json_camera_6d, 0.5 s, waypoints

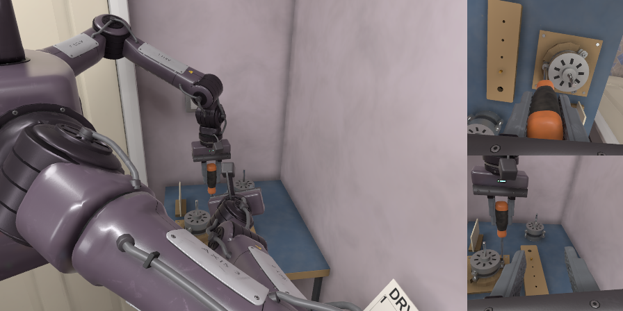R 17 88 788, 11 -16 98, 97 -20 -14, 44. L -68 71 1019, -1 90 44, -98 8 -19, 29. Base. Camera 707, 1 -91 -42
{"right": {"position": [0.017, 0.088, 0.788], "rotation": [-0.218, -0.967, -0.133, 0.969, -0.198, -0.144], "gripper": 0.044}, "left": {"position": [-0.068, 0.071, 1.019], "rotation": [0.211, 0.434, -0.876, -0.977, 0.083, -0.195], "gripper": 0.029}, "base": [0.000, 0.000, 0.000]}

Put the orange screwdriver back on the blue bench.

{"right": {"position": [0.017, 0.088, 0.788], "rotation": [-0.220, -0.968, -0.124, 0.969, -0.202, -0.143], "gripper": 0.044}, "left": {"position": [-0.064, 0.055, 1.004], "rotation": [0.663, 0.323, -0.675, -0.749, 0.282, -0.600], "gripper": 0.001}, "base": [-0.001, 0.000, 0.000]}
